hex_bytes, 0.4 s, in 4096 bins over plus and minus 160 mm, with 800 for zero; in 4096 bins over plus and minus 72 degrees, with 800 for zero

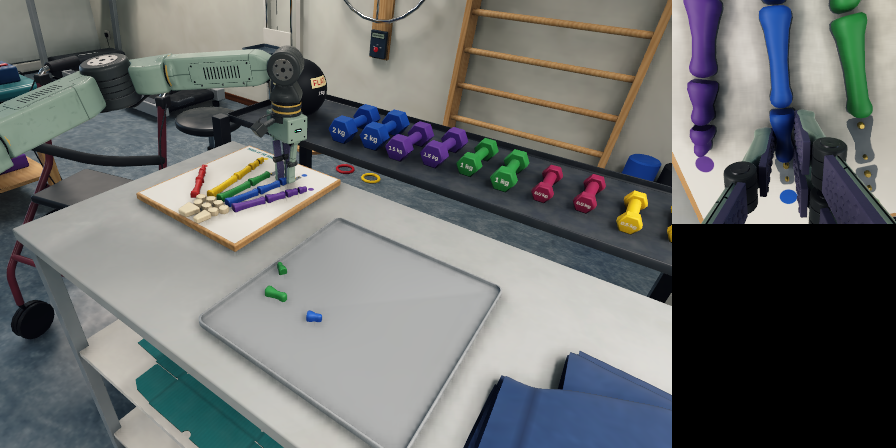R -91 470 910, 0 100 0, -65 0 76, 13. Base. Camera 511, 3 55 83, 100 -5 0

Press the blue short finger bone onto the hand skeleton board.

804801896800800800FF2800800800
